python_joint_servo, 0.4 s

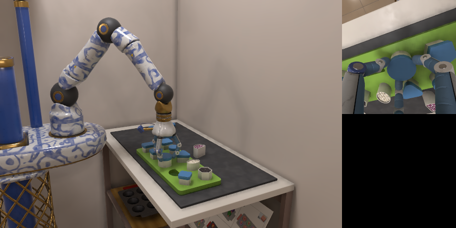R joints 35 34 -11 108 10 39 -95, 379 -309 70, 0 0 -100, 74 67 0, 53, tips 0 -28 146, 32 19 146, -33 19 146. Torso joints 581. Base. Camera -76 -1296 542, 43 86 -27, 90 -44 0
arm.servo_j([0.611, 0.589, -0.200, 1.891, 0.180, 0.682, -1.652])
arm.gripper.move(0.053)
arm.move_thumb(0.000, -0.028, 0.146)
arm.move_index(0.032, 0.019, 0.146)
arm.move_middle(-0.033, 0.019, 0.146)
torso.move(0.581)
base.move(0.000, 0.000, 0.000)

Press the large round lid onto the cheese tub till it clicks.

arm.servo_j([0.614, 0.601, -0.196, 1.892, 0.183, 0.668, -1.655])
arm.gripper.move(0.038)
arm.move_thumb(0.000, -0.013, 0.140)
arm.move_index(0.008, 0.007, 0.137)
arm.move_middle(-0.010, 0.007, 0.138)
